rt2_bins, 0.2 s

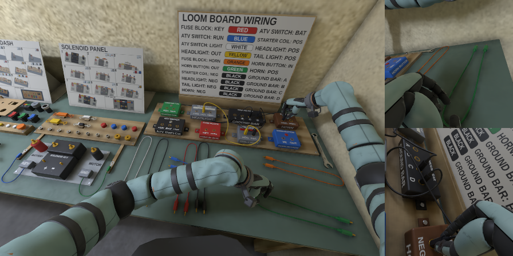R 603 -453 66, 3 -5 -100, 89 47 0, 0, tips 13 31 104, 13 48 106, 6 38 53. L 264 -231 36, -42 -20 -89, -44 90 0, 10, tips 14 -23 90, 15 -56 92, 5 -37 62. Base. Head -3 43. Camera 124 -8 543, 67 -4 -75, -5 -100 0

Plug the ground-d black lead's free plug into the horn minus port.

0 128 128 128 128 128 128 255 128 128 128 128 128 128 128 128 128 127 127 117 128 129 129 221 128 128 128 128 128 128 128 128 128 128 128 128 128 128
